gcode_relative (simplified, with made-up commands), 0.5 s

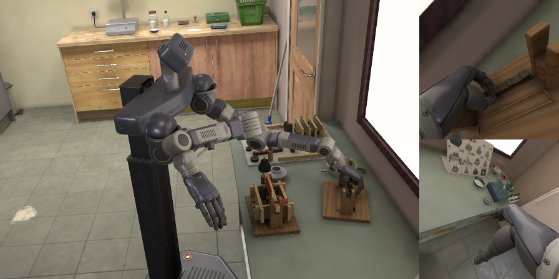R 322 -441 1118, 0 0 -100, 85 -53 0, 96, tips 15 -12 123, 21 106 124, 4 106 125, -13 107 122, -28 104 102. L 740 180 823, 3 -6 -100, -100 -8 -2, 12, tips 15 -33 124, 24 -60 125, 6 -60 125, -11 -43 56, -22 -42 51. Base. Camera 677 -1363 1908, -30 83 -48, 95 31 -7

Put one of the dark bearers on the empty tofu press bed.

T2 G91 G1 X0.5 Y0.1 Z-0.5 A0.0 B0.0 C0.0 S20.3
T2 M100 (thumb) -1.0 19.8 4.9
T2 M100 (index) 1.4 -13.1 2.7
T2 M100 (middle) 0.8 -13.5 3.8
